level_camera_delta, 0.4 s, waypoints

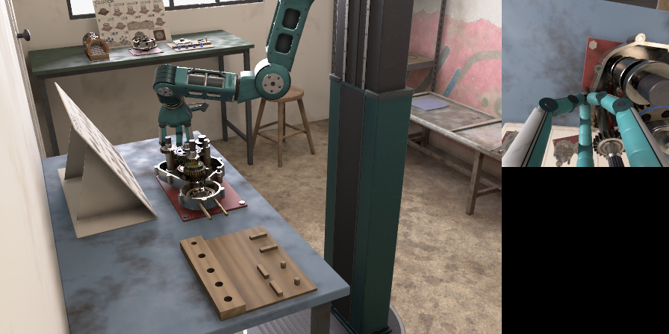R -222 584 1333, 0 100 0, 2 0 -100, 5, tips 0 -11 152, 10 6 152, -9 5 152. Base. Camera 1451, -1 43 90, 100 3 0

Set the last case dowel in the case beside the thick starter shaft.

R500500500500499500506t500497499i503502499m498501500
